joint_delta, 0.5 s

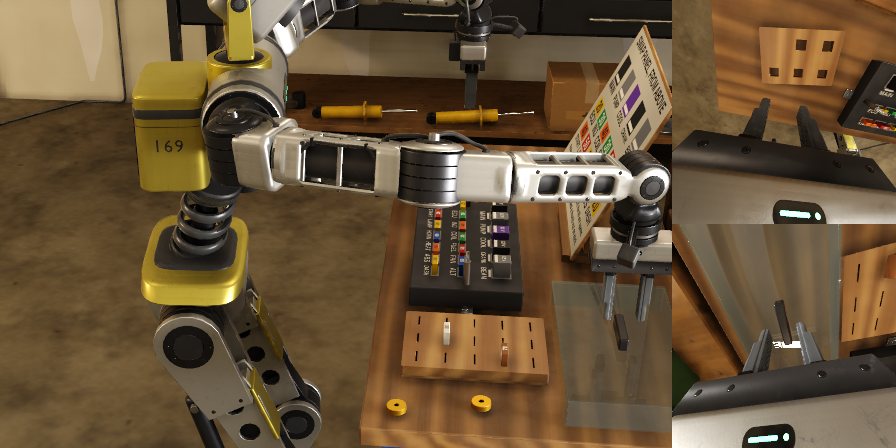R joints 97 33 -108 44 -76 84 -72, 596 -335 92, 0 0 -100, -99 13 0, 36. L joints 109 60 -101 94 -81 94 -154, 460 327 168, 0 0 -100, -13 -99 0, 39. Torso joints 429. Base. Camera 160 -1653 913, 2 89 -46, 100 -2 0

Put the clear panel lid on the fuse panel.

R470501499502495469502500 B500500500
